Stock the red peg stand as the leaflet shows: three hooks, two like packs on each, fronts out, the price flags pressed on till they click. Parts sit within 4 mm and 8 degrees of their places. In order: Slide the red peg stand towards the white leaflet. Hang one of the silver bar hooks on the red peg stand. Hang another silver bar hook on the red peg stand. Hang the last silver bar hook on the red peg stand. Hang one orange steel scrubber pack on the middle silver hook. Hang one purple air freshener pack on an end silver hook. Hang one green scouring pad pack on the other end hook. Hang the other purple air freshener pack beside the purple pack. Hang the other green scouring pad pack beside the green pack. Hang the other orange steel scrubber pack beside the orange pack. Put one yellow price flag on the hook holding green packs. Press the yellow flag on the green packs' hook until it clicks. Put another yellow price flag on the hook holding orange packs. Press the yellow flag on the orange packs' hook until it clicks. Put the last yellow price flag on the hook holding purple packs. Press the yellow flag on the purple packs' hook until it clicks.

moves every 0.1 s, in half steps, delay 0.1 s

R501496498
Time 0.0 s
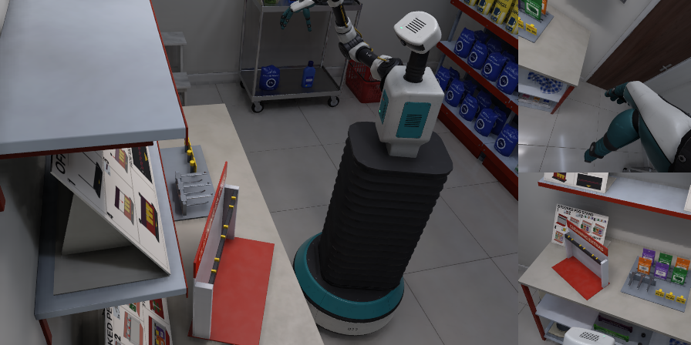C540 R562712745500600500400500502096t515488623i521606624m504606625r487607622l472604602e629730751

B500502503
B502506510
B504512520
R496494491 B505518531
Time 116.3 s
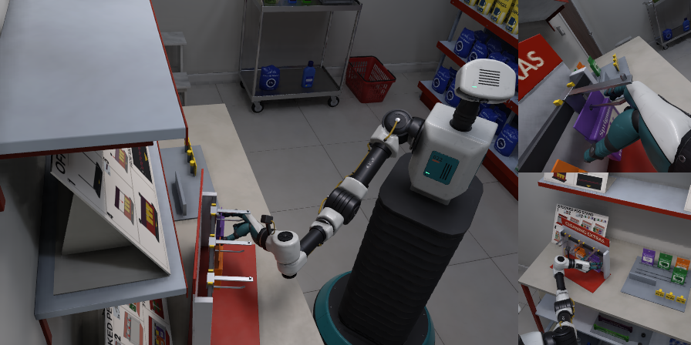C540 R498768496408539503502499600096t515488623i524606624m506607625r490541563l479539558e594764526

hold
Rr500500502l500500501
hold
hold
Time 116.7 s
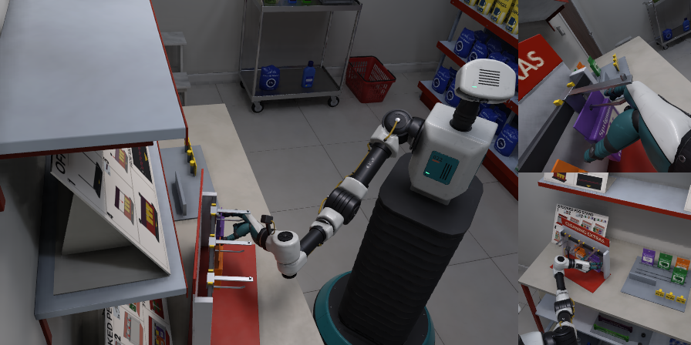C540 R498768496408539503502499600096t515488623i524606624m506607625r490540566l479539559e594764526

hold
hold
hold
R513496501
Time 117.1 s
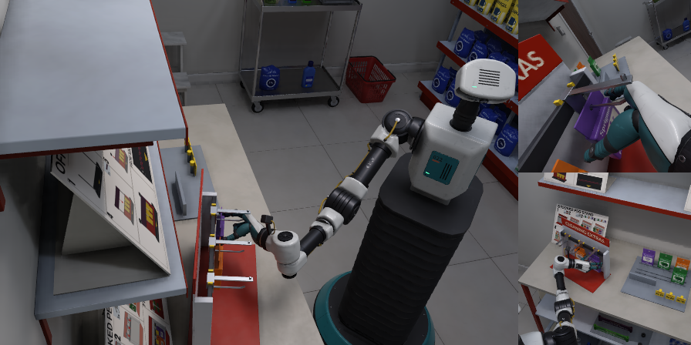C540 R498768496408539503502499600096t515488623i524606624m506607625r490541566l479539560e594764526

R532496502
R556498502
R581496502
R596490504
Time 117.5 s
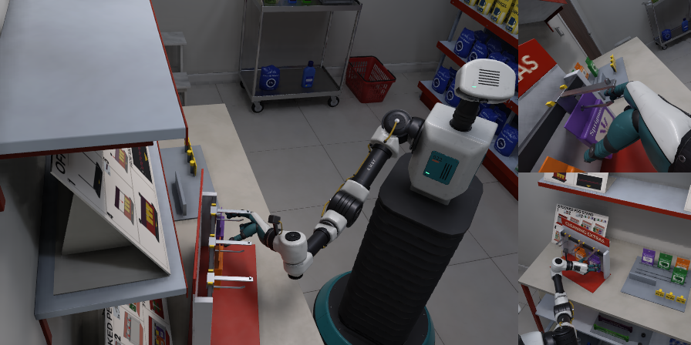C540 R505768496408539502502499600096t515488623i524606624m506607625r490541566l479539560e597768527

R598480506500496498500
R572454508499488496500
R528422512498478492500
R489398515499470490500
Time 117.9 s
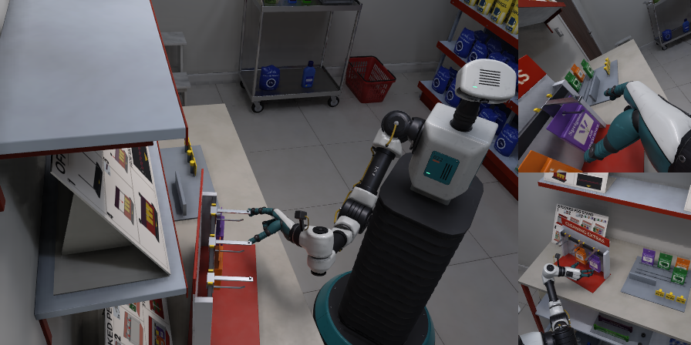C540 R521763497409541497496500600096t515488623i524606624m506607625r490541566l479539560e608778529

R468394519499466490500
R463404524502470491500
R462422528502474493500
R468444527503482495500
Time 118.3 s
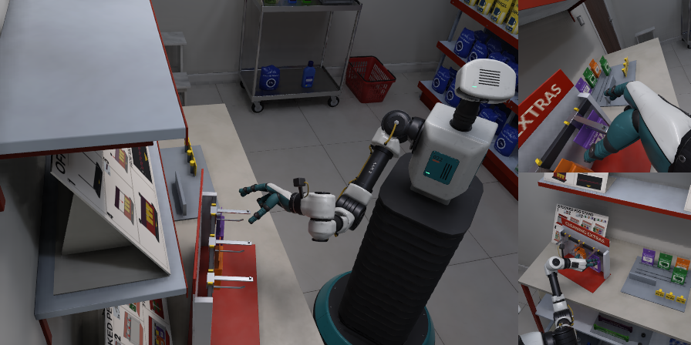C540 R515744500415548478475500597096t515488623i524606624m506607625r490541566l479539560e602775530

R474462521501488498500
R485480514
hold
hold
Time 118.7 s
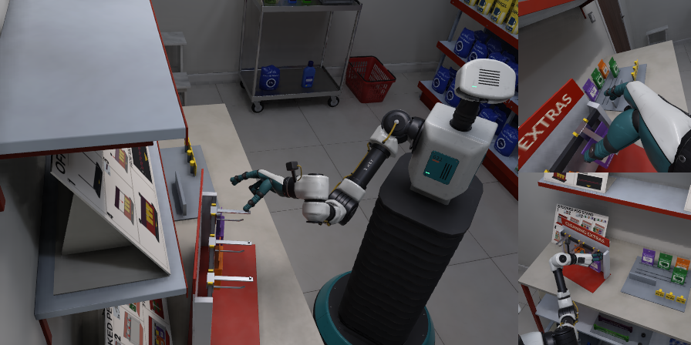C540 R509738504418550472468500595096t515488623i524606624m506607625r490541566l479539560e595772533

hold
B501498496
B504492485
R500496502 B509483469
B513475453
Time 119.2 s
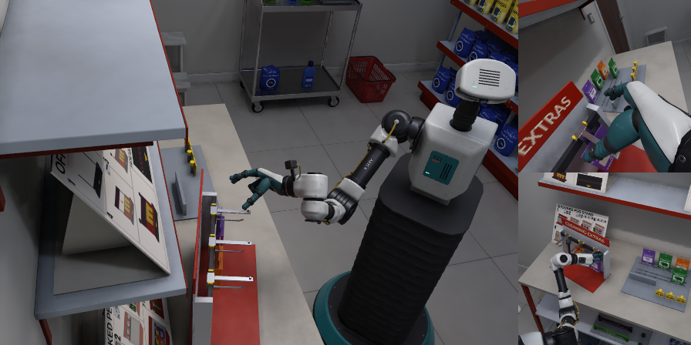C540 R508738507417549474470500595096t515488623i524606624m506607625r490541566l479539560e593772535

B516468441
B518463432
B519460427
B518462429
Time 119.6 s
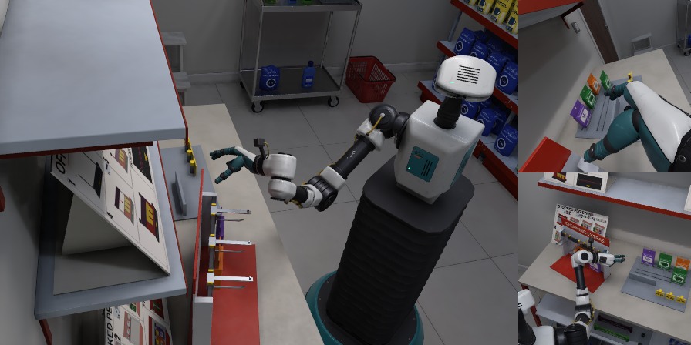C540 R487738537414550488486500599096t515488623i524606624m506607625r490541566l479539560e576772551

B517464434
B515469443
B512477456
B508485472
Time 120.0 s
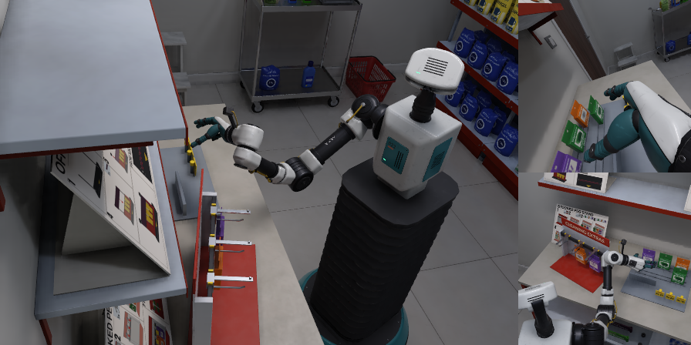C540 R469738577413550504505500600096t515488623i524606624m506607625r490541566l479539560e560772573

B503494488
hold
hold
hold
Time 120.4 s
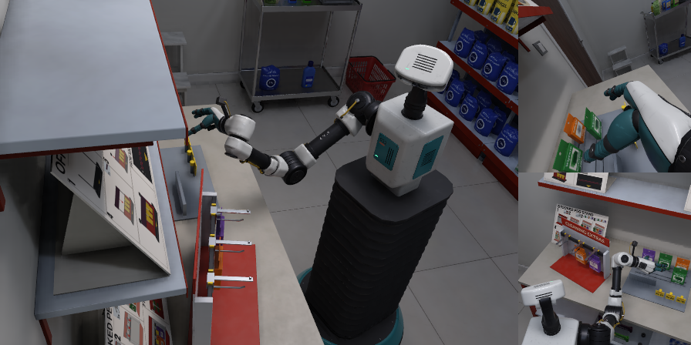C540 R467738588414550508510500600096t515488623i524606624m506607625r490541566l479539560e557772579

hold
hold
hold
hold
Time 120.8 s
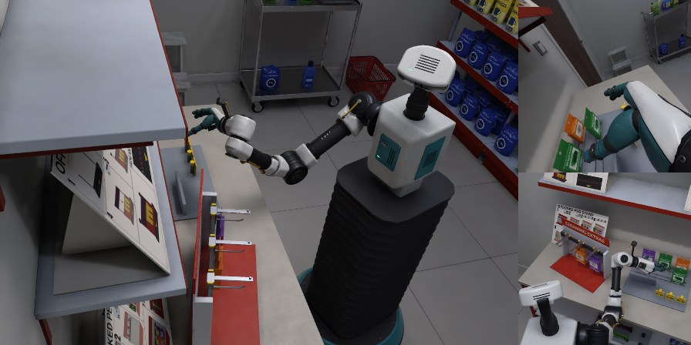C540 R466738587414550508510500600096t515488623i524606624m506607625r490541566l479539560e556772579

hold
hold
hold
R488514511500496502500
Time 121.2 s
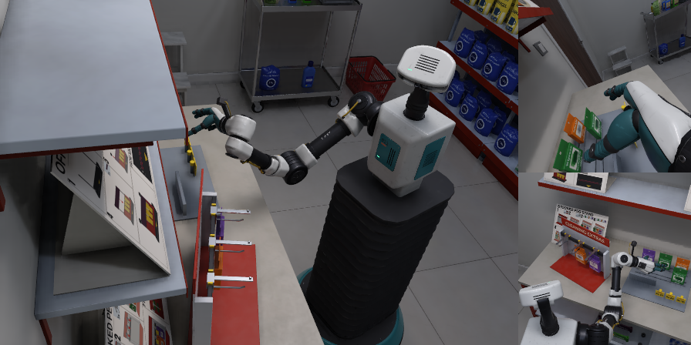C540 R467738587414549508510500600096t515488623i524606624m506607625r490541566l479539560e556772579

R475534523501492504500
R460556539501488506500
R450568548500486506500
R445574551500484506500
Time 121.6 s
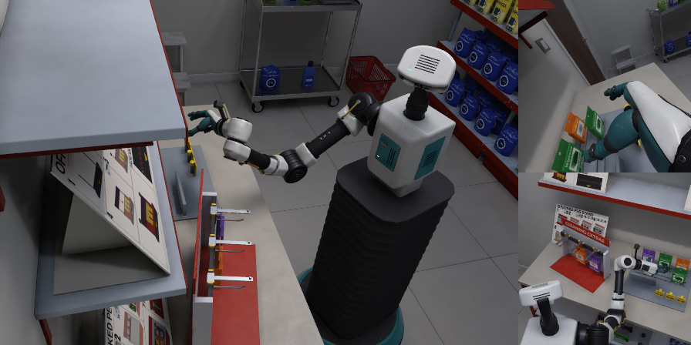C540 R462745591412548505505500600096t515488623i524606624m506607625r490541566l479539560e557776586

R445576551500484506500
R445576553500482506500
R447576553500482506500
R449572552500482506500
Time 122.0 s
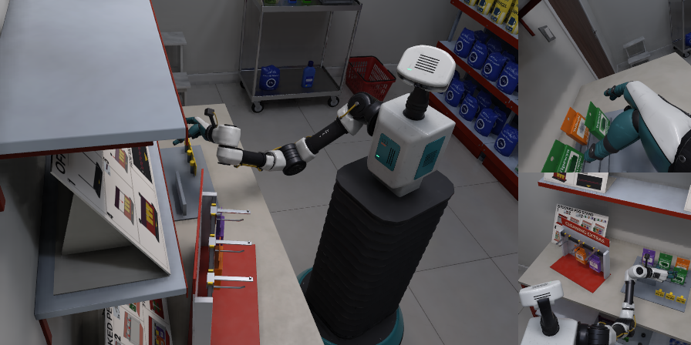C540 R450760601410544495494500600096t515488623i524606624m506607625r490541566l479539560e559780602

R453572551500484506500
R458562548500486506500
R467550539499488504500
R476534529499490504500
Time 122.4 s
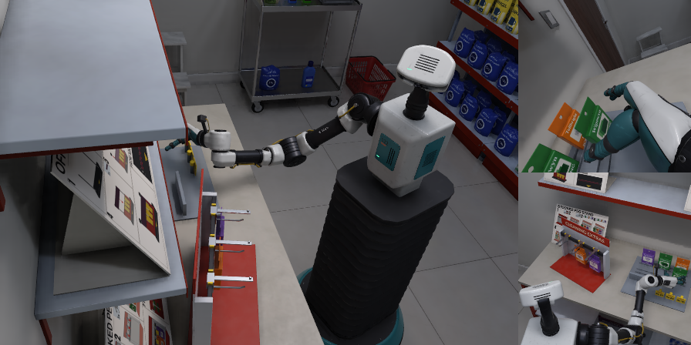C540 R440775611410541485483500599096t515488623i524606624m506607625r490541566l479539560e560780614

R487522520500492502500
R496510509
hold
hold
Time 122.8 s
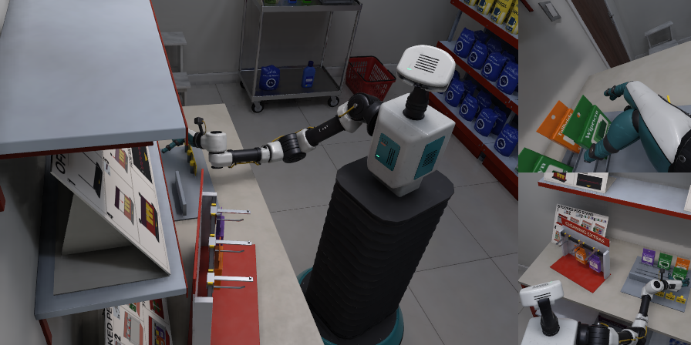C540 R436781615410539480478500597096t515488623i524606624m506607625r490541566l479539560e560780618

R486500495
R469506491
R460508488
R464508489
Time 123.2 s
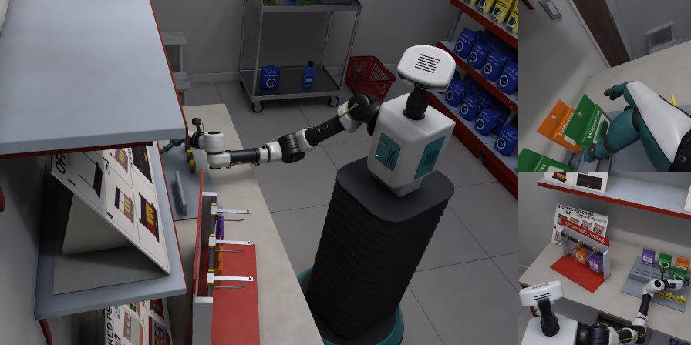C540 R433781615410539480478500598096t515488623i524606624m506607625r490541566l479539560e558778615

R471506491
R480504493
R490500494
hold
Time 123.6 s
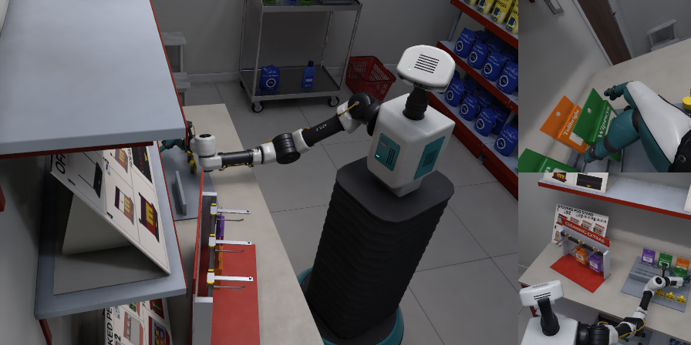C540 R426784613410539480478500597096t515488623i524606624m506607625r490541566l479539560e553774609

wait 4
R504494501
hold
hold
hold
Rt500511501i500495501m500494500
Rt500517501i500488501m500488500
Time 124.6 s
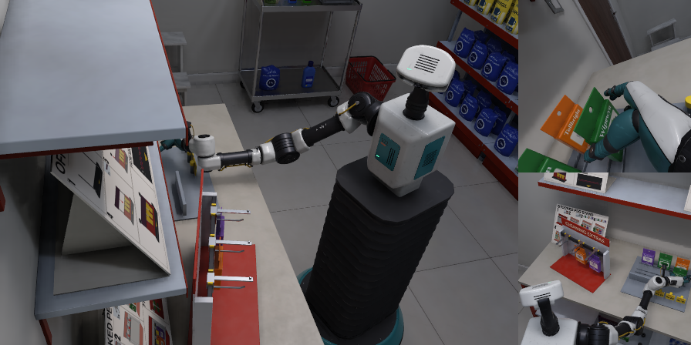C540 R426784613410539480478500598096t515488623i524606624m506606625r490541566l479539560e553774609

Rt500514501i500486501m500488500
Ri500490500m500489500
Rt500506501i500500501m500500501
Rt500512501i500500501m500499500r500500498l500501498
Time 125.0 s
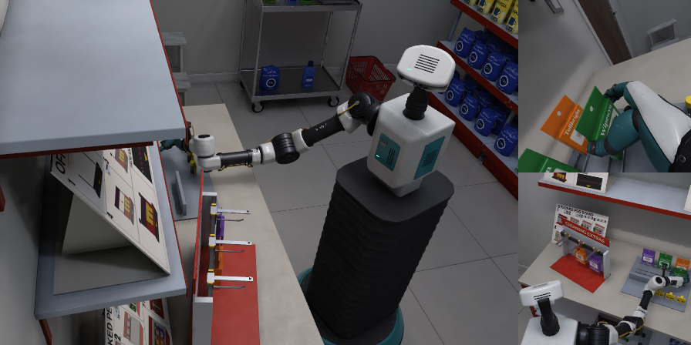C540 R426784613410539480478500598081t515499624i524595625m506595625r490541566l479539560e553774609

Rt501518501i500497501m500497500r500500497l501500497
Rt501515501i499493501m500494500l501501497
Ri499492501m500493500r500500497l501501497
Rr500500497
R504492499r500500497l500500498
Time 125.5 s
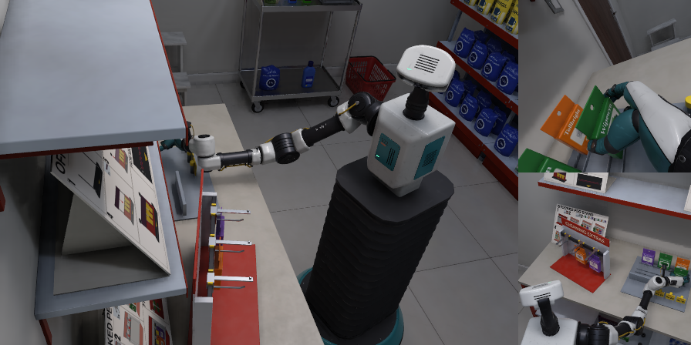C540 R426784613410539480478500598081t515502625i524598625m506598625r490541563l479540556e553774609

R504480499r500500497l500500498
R504462499
R507436502r500501497l500501498
R515420500
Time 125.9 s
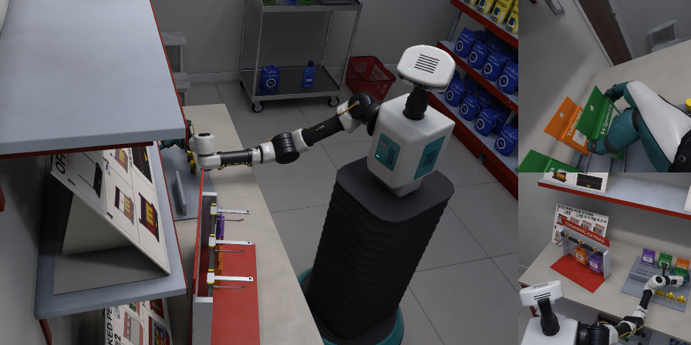C540 R426781612410539480478500597081t515501625i524597625m506597625r490540559l479540554e553773609

R538418494500504502500
R564430486500510502500r499501498l500501499
R589452477500514502500
R604468471500516502500
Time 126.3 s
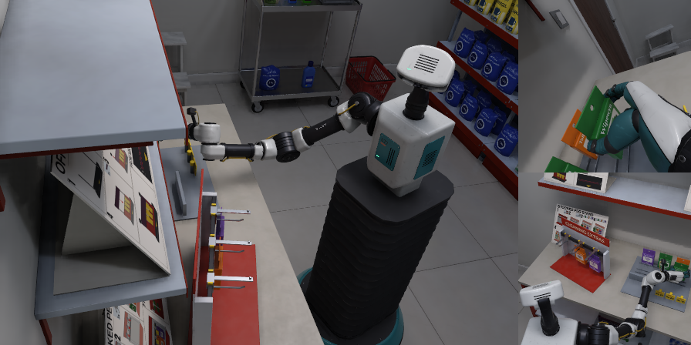C540 R432767612410539482480500598081t515501625i524597625m506597625r490542557l478541552e554775612

R612480471500516502500
R613484473500516502500
R614486477502516501500
R614488477503516503500
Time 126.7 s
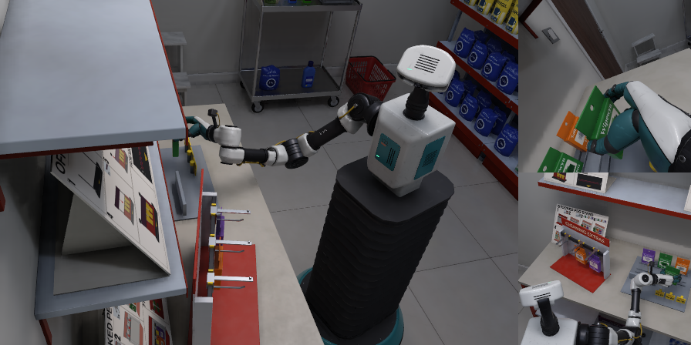C540 R453762607408538492491499600081t515501625i524597625m506597625r490542556l478542551e563783613

R614490479501516504500
R615492481500516502500
R616496485499516502500
R614498485499514502500
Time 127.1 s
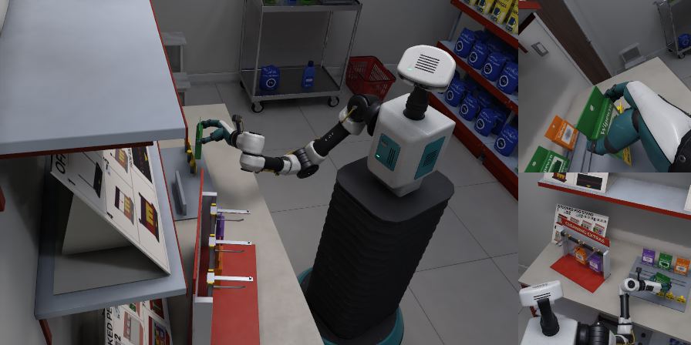C540 R475761604407536502501498600081t515501625i524597625m506597625r490542556l478542551e574791609

R614502487498512500500
R609502489498512500500
R595502490498510500500
R581502494500508500500
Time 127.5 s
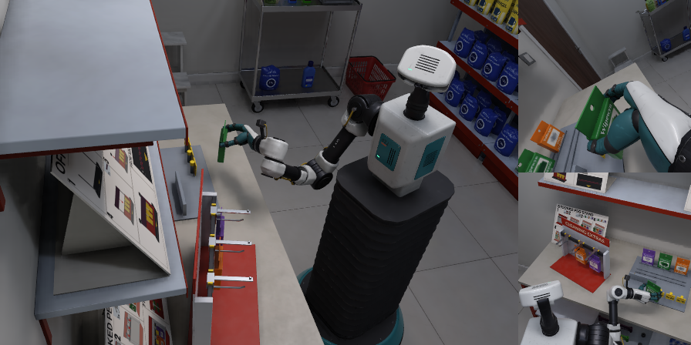C540 R497761602407536509509499600081t515501625i524597625m506597625r490542556l478542551e588798602

R561502495
R543502497500504500500
R522500498
hold
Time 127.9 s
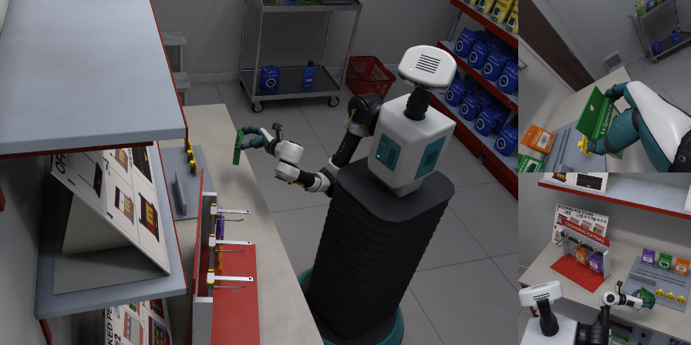C540 R509762601408536512513500599081t515501625i524597625m506597625r490542556l478542551e600801596

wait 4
R501498498
hold
hold
R501496498
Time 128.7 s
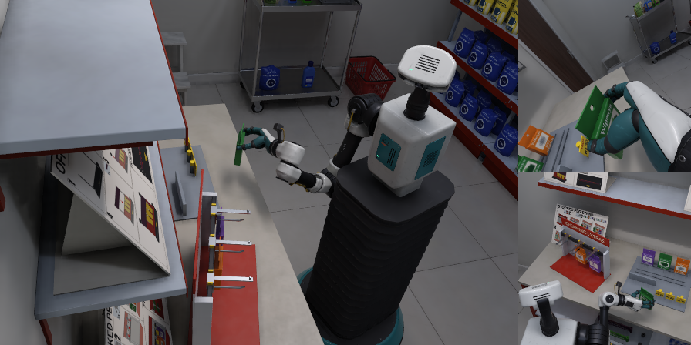C540 R510762601408536513514500599081t515501625i524597625m506597625r490542556l478542551e601801596

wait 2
B501503503
B503510511
B507521523
B510533535
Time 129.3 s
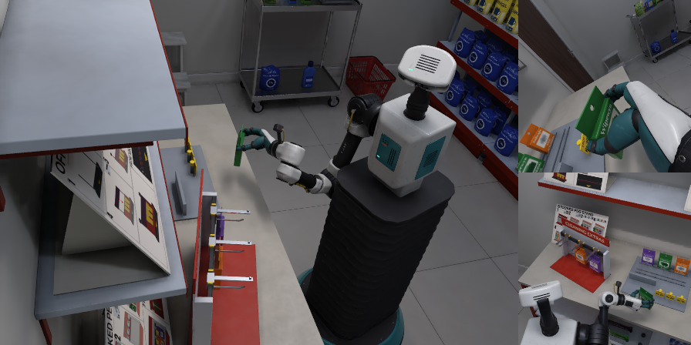C540 R510762599408536512513500599081t515501625i524597625m506597625r490542556l478542551e601801593

B513545546
B515553554
B516559561
B517563566
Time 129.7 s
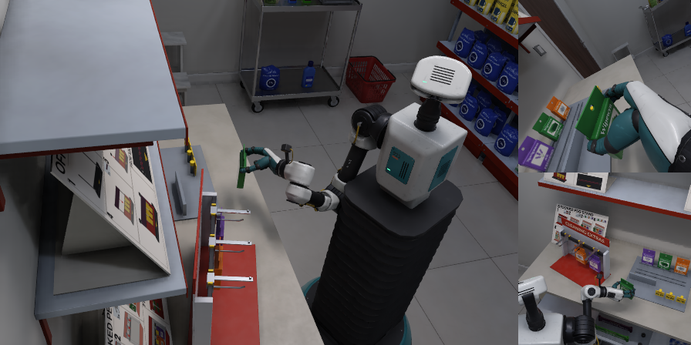C540 R514762564407536500500500600081t515501625i524597625m506597625r490542556l478542551e605801569

B517566569
B517566568
B516563565
B515558560
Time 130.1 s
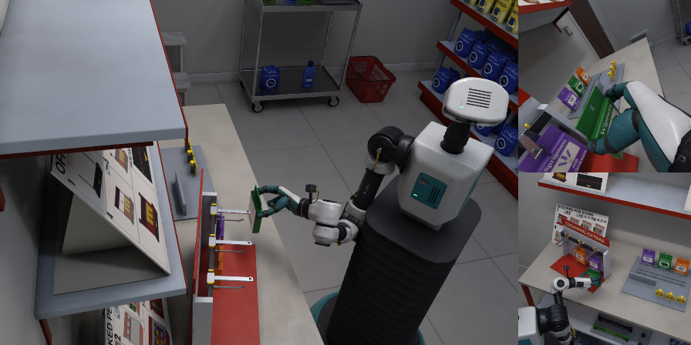C540 R527762512409536483481500598081t515501625i524597625m506597625r490542556l478542551e615801536

B514551554
B512542544
B509531533
B506519520
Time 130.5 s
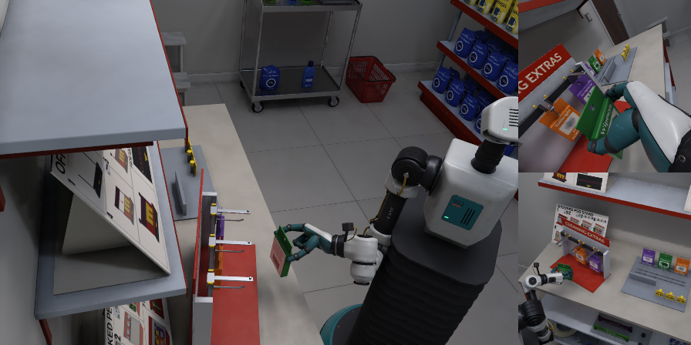C540 R546762473412536469466500594081t515501625i524597625m506597625r490542556l478542551e628801512

B502508509
hold
hold
hold
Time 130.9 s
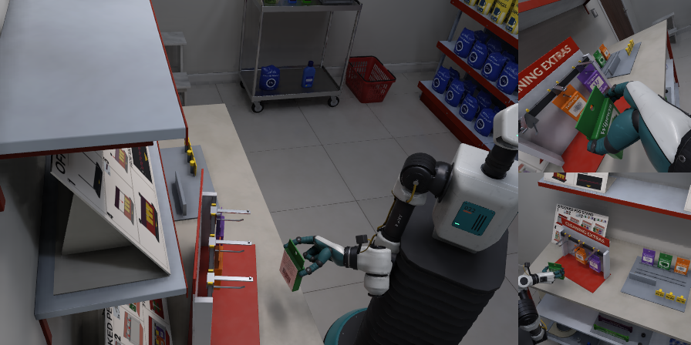C540 R551762465413536465463500593081t515501625i524597625m506597625r490542556l478542551e632801506

hold
hold
hold
hold
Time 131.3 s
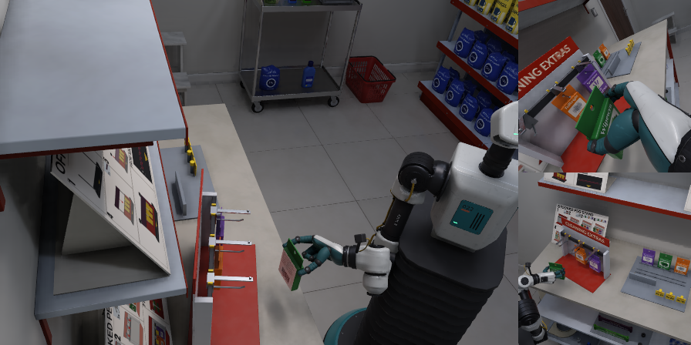C540 R551762465414536465463500593081t515501625i524597625m506597625r490542556l478542551e632801506

R500498498t502514500i499492501r500501500
R487500481500508500500t502512500i499494501m500495500
R468502456500516500500t502511500
R450504432502524500500t501510500i500495501m500496500
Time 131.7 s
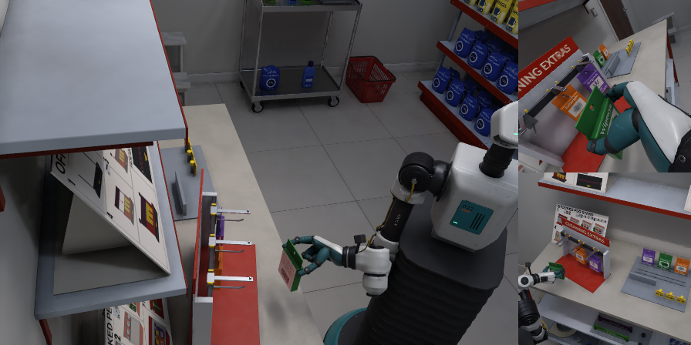C540 R550763464413536466464500593081t516501624i523597625m506597625r490543556l478542551e631800504

R436508417501530498500
R433508414501532498500t500509501m500497500
R434504418501532498500t499509501
R442502428501526498500
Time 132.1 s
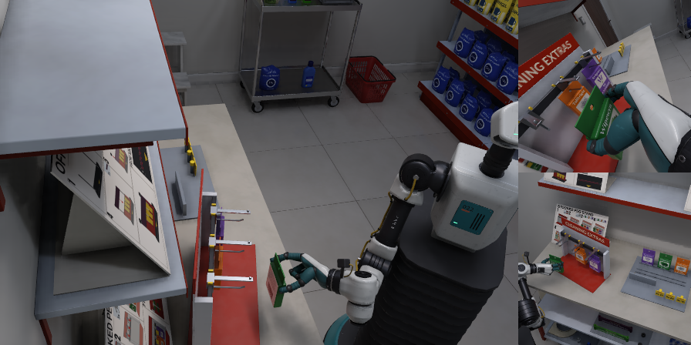C540 R538765450409537484483499598081t517501624i524597625m506597625r490543556l478542551e619793487

R453500444500522498500
R465498461500516498500i500496501
R477496475500510498500
R488496486
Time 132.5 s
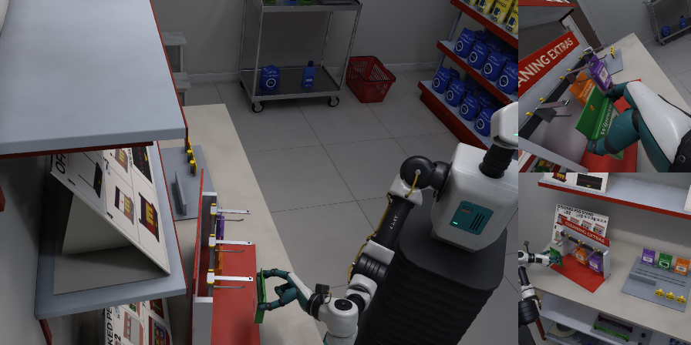C540 R527765438408538500500499600081t515501624i524597626m506597625r490543556l478542551e610780473

R497496495500500500500
hold
hold
R490498501
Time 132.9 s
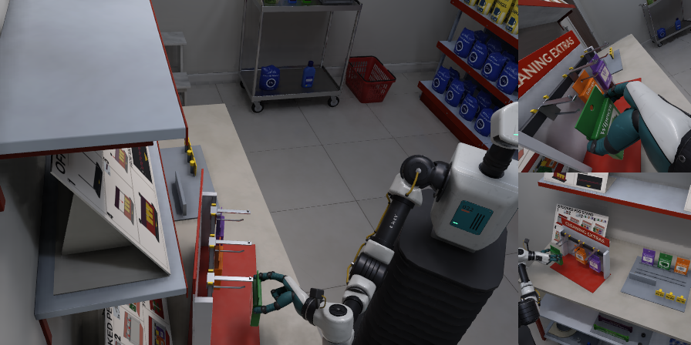C540 R525765437408539502502499600082t515501624i524597626m506597625r490543556l478542551e609777470

R477500500500500502500
R469498500
R471496501t501508501i499495501r500500501
R476496502l500499501
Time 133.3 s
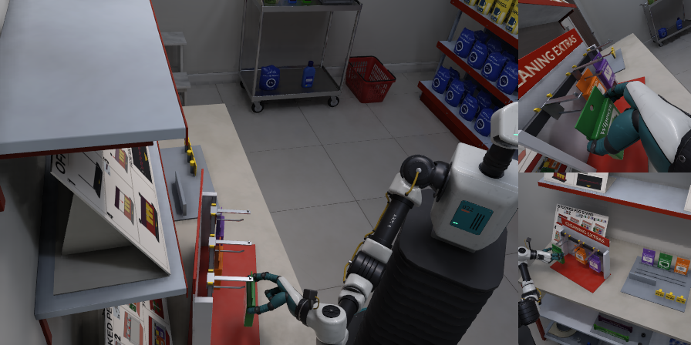C540 R520766436407538502502499600082t515501624i524597626m506597625r490543556l478542551e607776470

R480498501
R481502499t500508500
R477504500
R471502501
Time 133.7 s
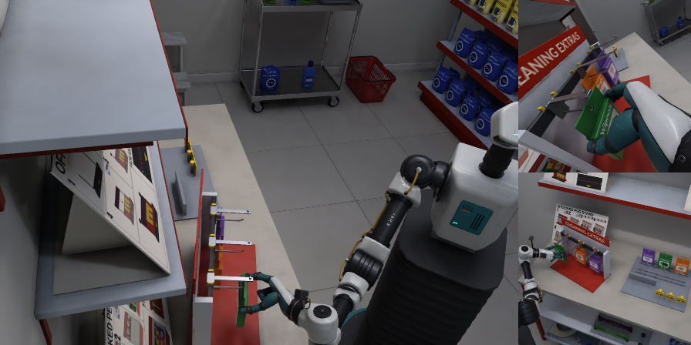C540 R516767436407538502502499600082t516500624i523597626m506597625r490543557l478541552e604774470

R463498501
R458494498
R456494499
R459494500
